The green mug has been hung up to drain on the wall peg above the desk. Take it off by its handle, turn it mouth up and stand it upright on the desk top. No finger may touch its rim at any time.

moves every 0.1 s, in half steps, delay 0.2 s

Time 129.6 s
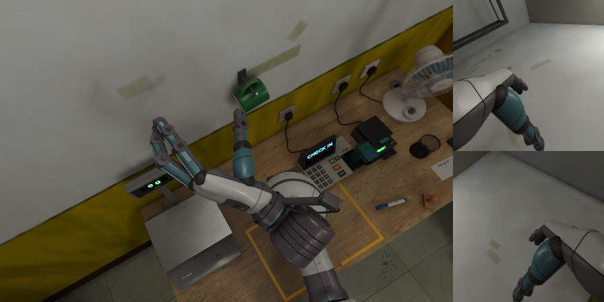C565 R654619365408483534538467586119t521486652i530630654m506630655e713748294 L481599308470484594586537534119t521513652i530370654m506370654e530722316

hold
R500496500 L500496500e510494503
R499486498e496488501 L501486497e527480504
R500472496e494474500 L500474496e543464505
R500458494e493462498 L502460495502500499500e548452503
R500448496502500499500e493452498 L500452494e548444501
R499440496e494444500 L500442496e545432500
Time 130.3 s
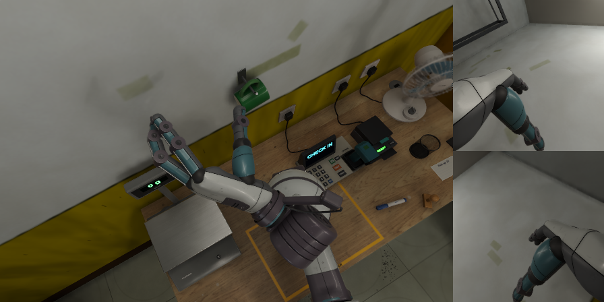C565 R654615364408483534538467586119t521486652i530630654m506630655e713745294 L481595307470484594586537534119t521513652i530370654m506370654e535718316

R499438498e494442500 L499440498e540430499
R499444498e495446498 L499444498e533438496
R501450497e495450493 L499452498e529448493
R501452497e496452491 L500452496502500499500e529452491
R500450496e496450489 L500450496e528450489
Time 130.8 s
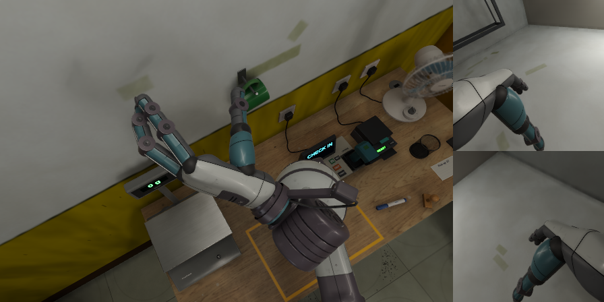C565 R654601363408483534538466586119t521486652i530630654m506630655e711731294 L481581306470483594586537534119t521513652i530370654m506370654e545702316

R499450498502500499500e496450489 L500450496e527450487
R499448496e497448486 L501450497e529450487
R499452498e496450484 L501454497500500500500e530452484
R500448496e494446485 L499450496e531450481
R501452497e493448481 L499454496e533452479
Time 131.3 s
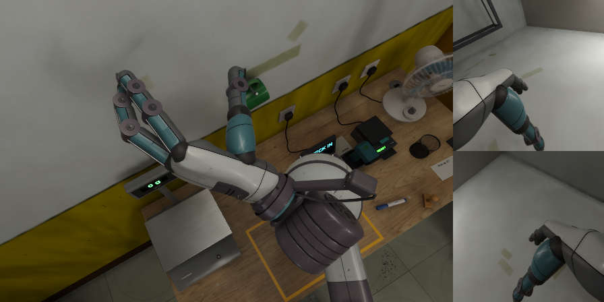C565 R654588362407483534538465586119t521486652i530630654m506630655e710718291 L481568305470482594587536535119t521513652i530370654m506370654e552689314

R499452498e494448479 L499454498e533454474
R500456500e493450477 L502456499500500500500e536458471
R501456502e492450475 L501456502e539456468
R500464506e491454471 L502462506e542460464
R499476509498500501500e491460467 L502472510498500501500e544470459
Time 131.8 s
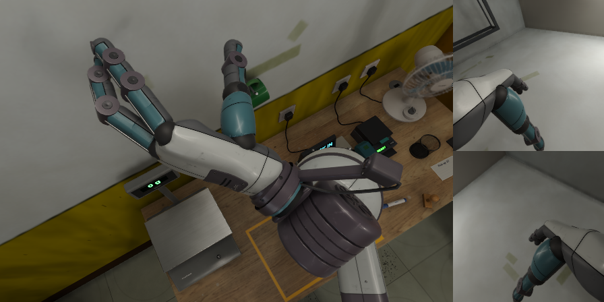C565 R654575362407482534538465586119t521486652i530630654m506630655e708705287 L481556304470482594586536535119t521513652i530370654m506370654e560676308

R501492513e489474466 L501486514e544482459
R502510516496502500500e491492478 L501500519496500500500e537494473
R501516514 L500508517e522502489
L500506511e507502502
Le500494504
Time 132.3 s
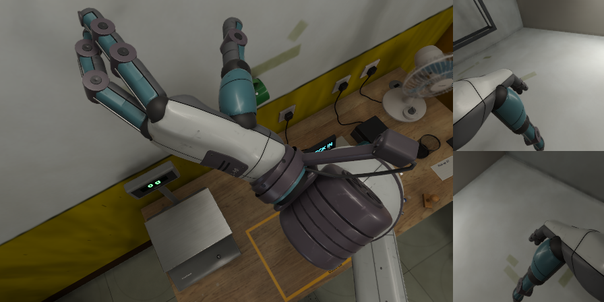C565 R654573364408483534538467586119t521486652i530630654m506630655e706696279 L481552307470484594586537534119t521513652i530370654m506370654e570670299

hold
L499496492
L502498493501500502500t500498501i500502501m500502500
R501496497 L505508502498498505500t500495501i500506501m500506500e483522500
L508526514493498509500t500492501i500509501m500509500e461552498
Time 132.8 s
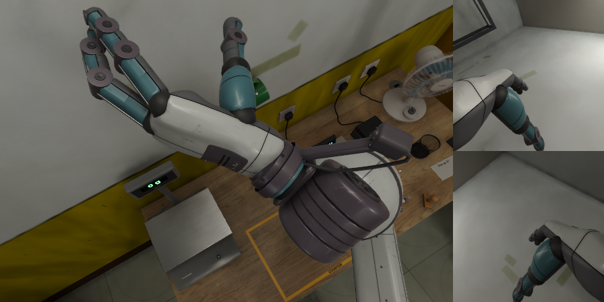C565 R654573365408483535538467586119t521486652i530630654m506630655e706697279 L481552308470484594586537534119t521513652i530370654m506370654e571670299

L513544527488496513500t500490501i500510500m500511500e425590490
L519558531484494519500t500489500i500509500m500511500e392618476
L522572534479494523500t500489500i500509500m500511500e359640458
L525580537477494528500t500489500i500510500m500511500e339642438
L529582542475494529500t500490500i500511500m500511500e342626424
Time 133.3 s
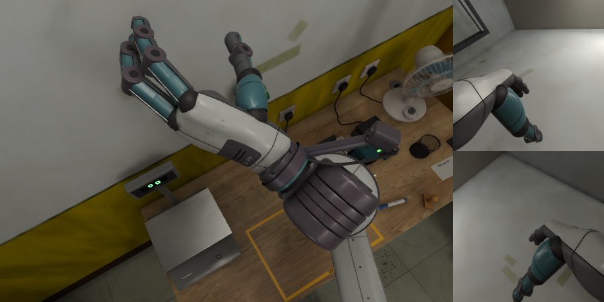C565 R654573365408483535538467586119t521486652i530630654m506630655e706697279 L485562314467490594580550533095t522499653i530385655m506384654e558687297

L530584544475494529500t500489500i500511500m500511500e387606426
L532584543475494529500t500490500i500511500m500511500e455590438
L535584545475494529500t500490500i500511500m500511500e485584444
R504498500 L536582544475494529500t500491500i500511500m500511500
L532582543475494529500t500491500i500511500m500511500
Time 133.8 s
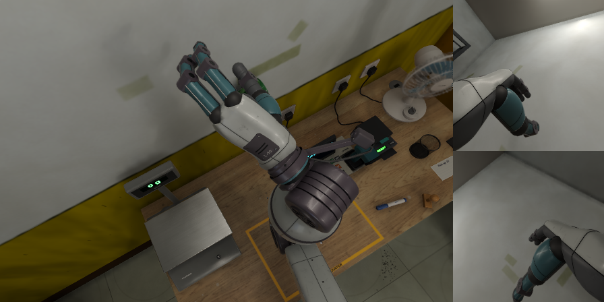C565 R654573365408483535538467586119t521486652i530630654m506630655e706697279 L491584324462501593563574525062t522484653i530402655m506402655e530717280

L527584543475494529500t500491500i500511500m500511500
L527582543477494528500t500490500i500511500m500511500e465556437
L532582543477492528500t500490500i500506500m500510500e463550437
L533582545475492529500t500489500i500506500m500505500
L533584545475494529500t500499499i500503499m500501499
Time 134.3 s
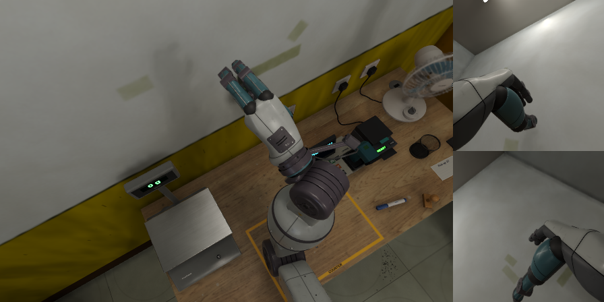C565 R654573365408483535538467586119t521486652i530630654m506630655e706697279 L499605335455511588541591510030t522470654i530419655m506419655e524734265

L530582544474494527500t500492498i500510498m500504499
L532584543474494527500t500499500i500502500m500502500
L532582543475492529500t500497501e472522455
L533586545475494529500t499500500i500499500e470518456
L530584544476494527500t500499500i500498500m500499500e472514461
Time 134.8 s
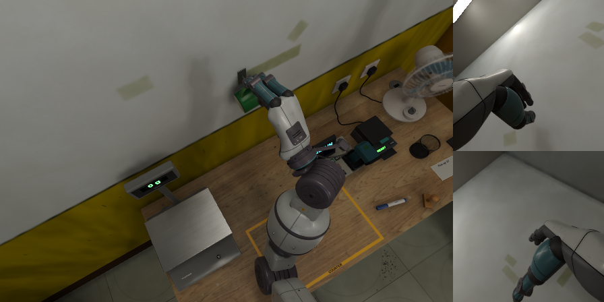C565 R654573365408483535538467586119t521486652i530630654m506630655e706697279 L507626346445517582517598491015t522461653i530426654m506425654e517744251

L530584544476494527500i500499500e477512468
L533584545475492529500e481508473
L533586545475492529500e483506479
L532582543476494527500
L529580540477494524500
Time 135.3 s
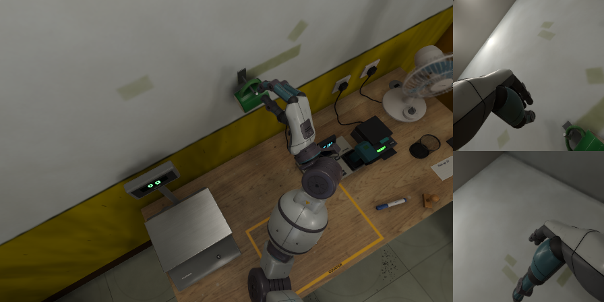C565 R654573365408483535538467586119t521486652i530630654m506630655e706697279 L514647357435519573494595470016t522460653i530424654m506424654e511748242

L524566534480496521500
L518546525487496516500
L512530515491498510500
L507514506
hold
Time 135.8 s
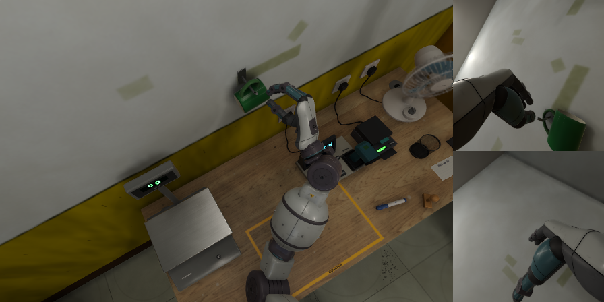C565 R654573365408483535538467586119t521486652i530630654m506630655e706697279 L520664366428517567479587455016t522460653i530424654m506424654e510749239

hold
hold
L492502512e491492505
L484504525
L474508544499498503500
L468510555
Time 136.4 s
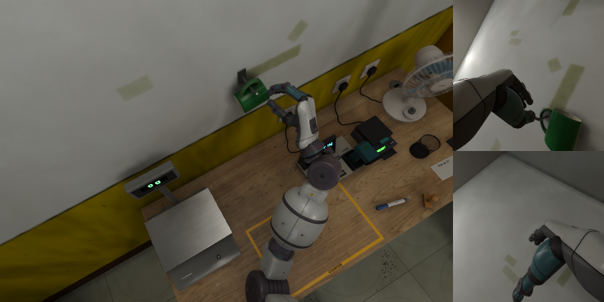C565 R654573365408483535538467586119t521486652i530630654m506630655e706697279 L519665367427518567479586454016t522460653i530424654m506424654e509749239

L466510556499498503500
L469508548501498502500
L480508536
L486504525
L488500520500500500500e491488510
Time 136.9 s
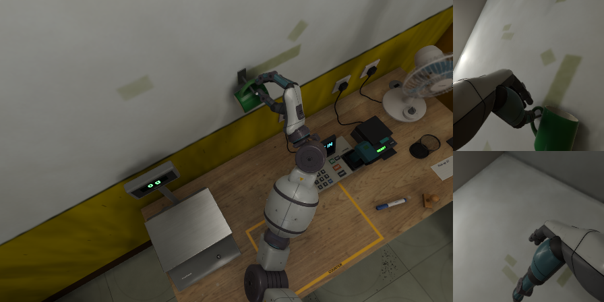C565 R654573365408483535538467586119t521486652i530630654m506630655e706697279 L512667380426517565478585453016t522460653i530424654m506424654e509745244

L486500518e491488510
L488502518
L489504517
hold
L498498505
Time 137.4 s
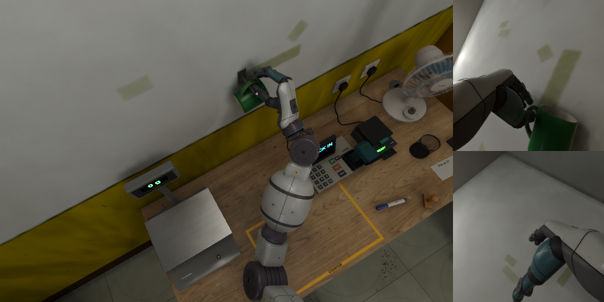C565 R654573365408483535538467586119t521486652i530630654m506630655e706697279 L509668385426517565478585453016t522460653i530424654m506424654e508743246

hold
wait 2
L501502497t500497500i500503500m500503500
Lt500496500i500504500m500505500
L501502497t500496500i500505500
Lt500496500i500505500m500505500
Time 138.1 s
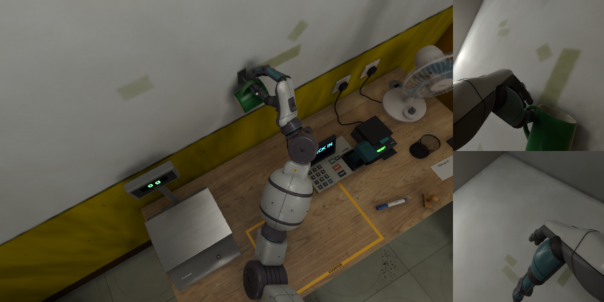C565 R654573365408483535538467586119t521486652i530630654m506630655e706697279 L508668386426517565478585453015t522460653i530425654m506424654e508743247

Lt500496500i500505500m500505500
Lt500501500i500501500m500505500
Lt500499500i500502500m500501500
Lt501488496i500508497m500502498
Lt502477492i500514494m500505496
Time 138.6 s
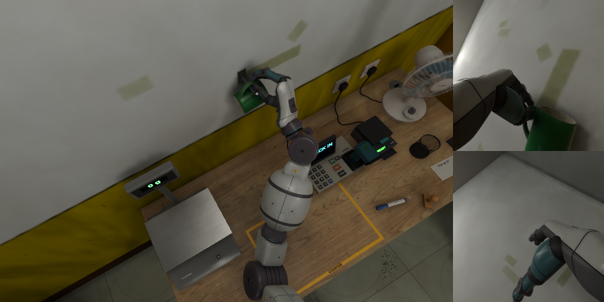C565 R654573365408483535538467586119t521486652i530630654m506630655e706697279 L508668385426516565478585453005t522456654i530430655m506431655e508743246

hold
Li499514495m500506498
Lt503480493m501507498
Lt503479492i499515494m501507497
Lt503478492i499515494
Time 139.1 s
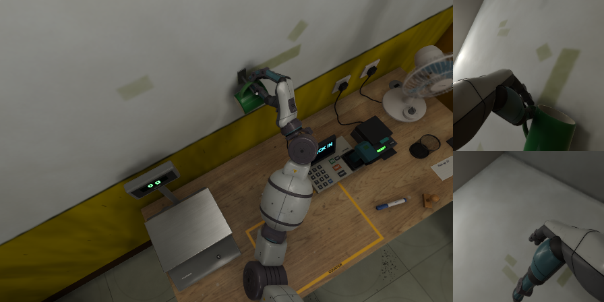C565 R654573365408483535538467586119t521486652i530630654m506630655e706697279 L508668385426517565478585453002t521454653i531431654m505432654e508743246

hold
L503494497t503477492i499515494
L506490493t503476491
L507486491i499516493
L505486490t503473489i498518492m500507497
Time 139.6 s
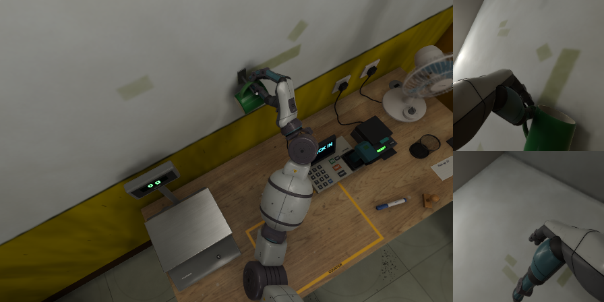C565 R654573365408483535538467586119t521486652i530630654m506630655e706697279 L508668385426517565478585453002t521454653i530432655m506432654e508743246

L502490493t503472489i498519492m500507497
L501494497
Lm501506497
hold
hold
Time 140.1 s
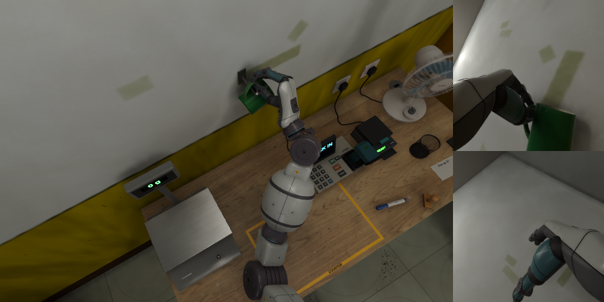C565 R654573365408483535538467586119t521486652i530630654m506630655e706697279 L509666384426517565478586453001t522454653i529431655m506434653e508743247

L505494490
L508490482
L511486474
L515488473
L516490470
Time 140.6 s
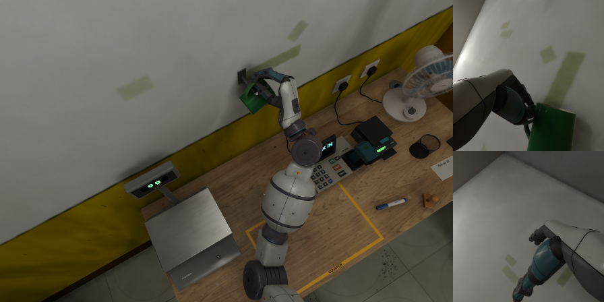C565 R654573365408483535538467586119t521486652i530630654m506630655e706697279 L510665382426517565478586453001t523453653i529431655m506434653e508743246

L518494469
L517496467t502473489i500521491m500505497e495506487
L520496462
L524496452
L531504443
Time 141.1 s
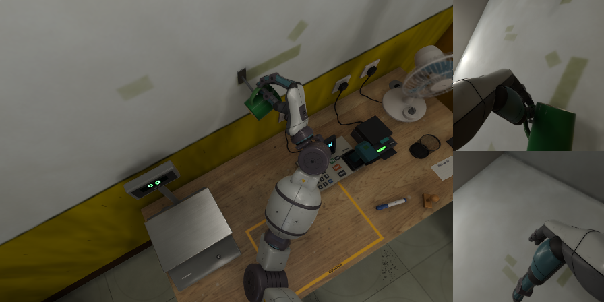C565 R654573365408483535538467586119t521486652i530630654m506630655e706697279 L514663375426517565478585453001t523453653i530431655m506434653e508745244

L534520439498504494500
L532536445499508486500
L522560462498512477500e514536447
L513576478497516471500e512536444
L506586489498518467500e511534440
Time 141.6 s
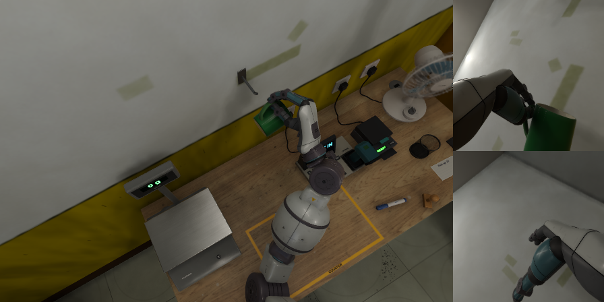C565 R654573365408483535538467586119t521486652i530630654m506630655e706697279 L522666362429520567480586453001t523453653i533431655m506433653e510750236

L508588493500518466500e514532437
L507588491500518466500e511530434
L508588488498520467500
L506590483497520465500
L505586479497518465500
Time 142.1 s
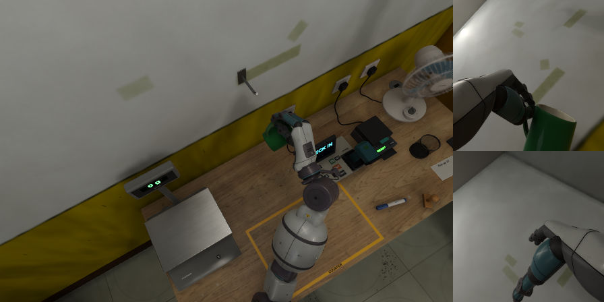C565 R654572365408483534538467586119t521486652i530630654m506630655e706697279 L525688359448538577497589454001t523453653i533432655m506433653e513759220

L504588473499518464500e506520421
L505590468499518464500
L504588462499518464500
L503586458497518465500
L503588454497518465500
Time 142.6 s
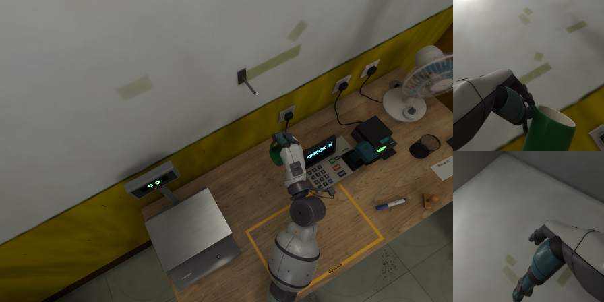C565 R654573365408483535538467586119t521486652i530630654m506630655e706697279 L528711353476551583516586452001t522454653i533432655m506432654e515765201

L502588450499518464500e495502405
L501588448499516464500
L502586445499516464500
L503586443499518464500
L503586441499518464500t505472488m501509496
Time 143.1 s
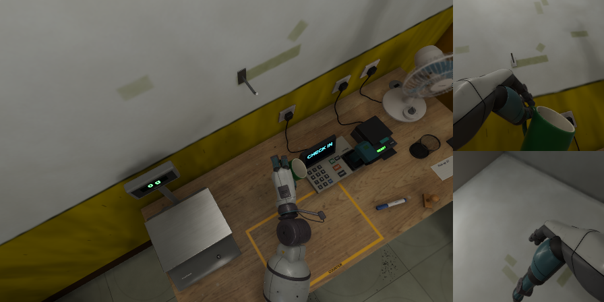C565 R654573365408483535538467586119t521486652i530630654m506630655e706697279 L530734342505554584534578447001t521454653i533433654m506432654e516767177

L501588437496516463500
L501586437496516463500
L501588435496516463500
L502588435499518464500
L504588434499516464500t507472488
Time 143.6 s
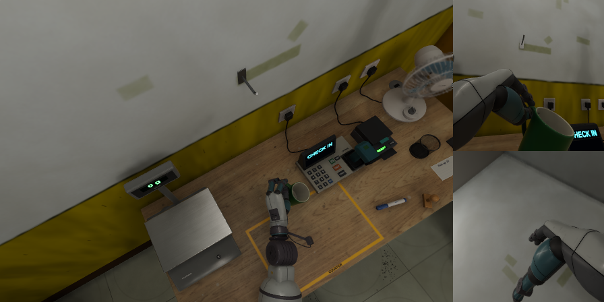C565 R654573365408483535538467586119t521486652i530630654m506630655e706697279 L532755327534549580548564440001t520454653i532433654m506431654e515763155

L503582437498516467500
L502572444497514469500
L501560452497512475500
L501544465497508482500
L502528478499506487500
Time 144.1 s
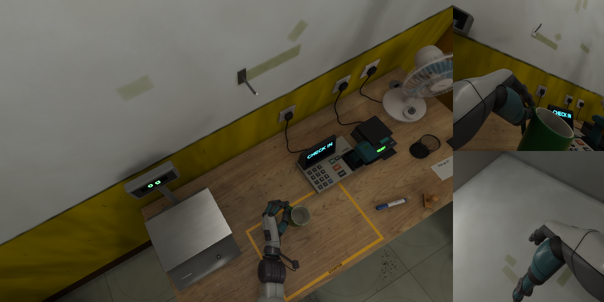C565 R654573365408483535538467586119t521486652i530630654m506630655e706697279 L534776311558536573556548432001t520454653i532434654m506431654e509757142

L500512489
L500504496t508471488
hold
hold
L500510500496500500500
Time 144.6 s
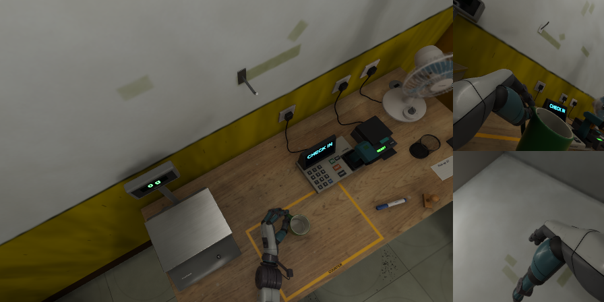C565 R654573365408483535538467586119t521486652i530630654m506630655e706697279 L535782306564531570557543430001t520454653i532434654m506431654e506755140

L500522500
L500534500494500502500t509471488i496518491
L502538499493500503500
L500536500493500503500
L500528500t510471488i501516493m500508497
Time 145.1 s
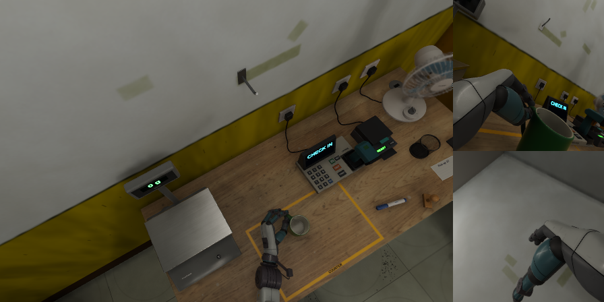C565 R654573365408483535538467586119t521486652i530630654m506630655e706697279 L535786305564533570556542429002t520454653i531433654m506431654e506755140

L500520500498500501500e510506505
L500514500498500501500
L500510500
L500510500
hold
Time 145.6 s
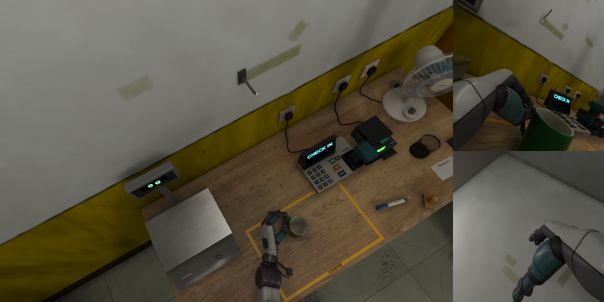C565 R654573365408483535538467586119t521486652i530630654m506630655e706697279 L535794306563536569556541428002t520455653i528433654m506431654e507756141

hold
hold
Li501518492
hold
L499498498503500501500
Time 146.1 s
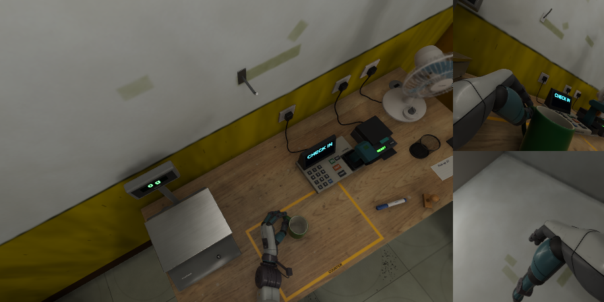C565 R654573365408483535538467586119t521486652i530630654m506630655e706697279 L535795306563536569556541427002t521454653i528432654m506432654e508756142

L502498495505500502500
L503498492508500503500
L503498492510500505500
L502500495510500505500t504485495i500509496m500504498
Lt499500500i500501500m500500501
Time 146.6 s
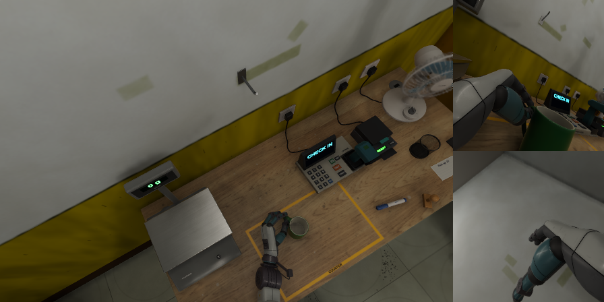C565 R654573365408483535538467586119t521486652i530630654m506630655e706697279 L535795305563535570555544429002t521454653i530432654m506432654e510757141

L499498503500504500500t500501500i500499500m500499500
L494498502499508498500m500499500
L493498503499510498500t501500500i500499500m500499500
L491498504500512500500t501500500m500498500
L489496500500510500500t500503500i500496500m500496500
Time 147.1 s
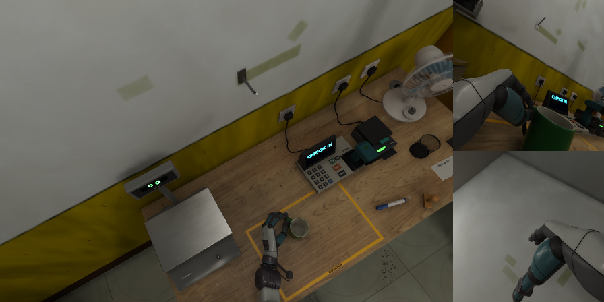C565 R654573365408483535538467586119t521486652i530630654m506630655e706697279 L535794304564533570552548429006t521457653i530431654m506431654e509757142

L486498492t500503499
L481500484
L475498480
L470488477501500504500t500499500i500499500m500498500
L466474474504500505500i500499500
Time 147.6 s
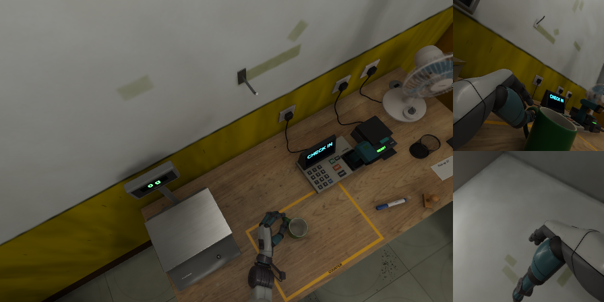C565 R654573365408483535538467586119t521486652i530630654m506630655e706697279 L532794303568533566548548426013t521460653i530427654m505427654e500753143

L462458474505500507500t500503500i500495500m500494500
L462446474507500508500t500507500i500491500m500491500
L463436478508500510500t500510500i500489500m500489500
L469432482508500510500t500511500i500488500m500489500
L476436488507500508500t500509500i500491500m500492500
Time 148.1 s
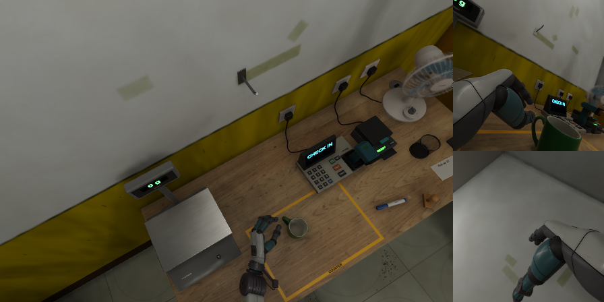C565 R654573365408483535538467586119t521486652i530630654m506630655e706697279 L524786297566534567546552428021t521463653i530422654m505421654e494747137

L484452491507500506500
L492472495
hold
hold
hold
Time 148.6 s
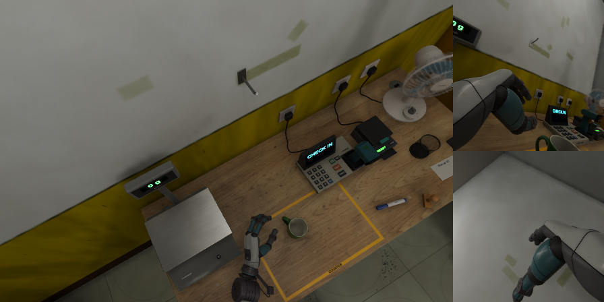C565 R654573365408483535538467586119t521486652i530630654m506630655e706697279 L518773293564535568542559431044t521474653i530409654m505410654e490741131

L500500500
hold
hold
hold
hold
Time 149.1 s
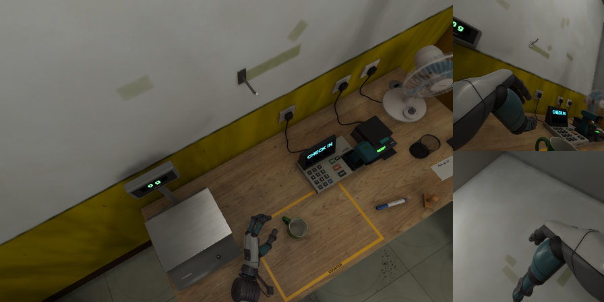C565 R654573365408483535538467586119t521486652i530630654m506630655e706697279 L518773293564535569542559431045t521475653i530409654m505410654e490741131

hold
hold
hold
hold
hold
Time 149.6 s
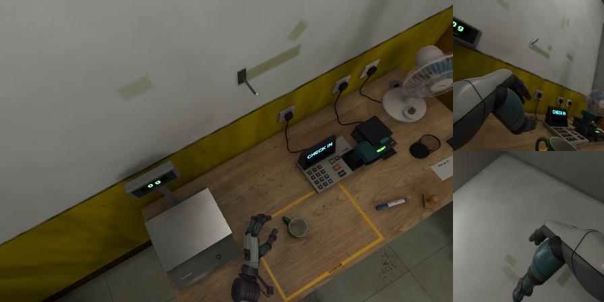C565 R654573365408483535538467586119t521486652i530630654m506630655e706697279 L518773293564535569542559431045t521475653i530409654m505410654e490741131

done
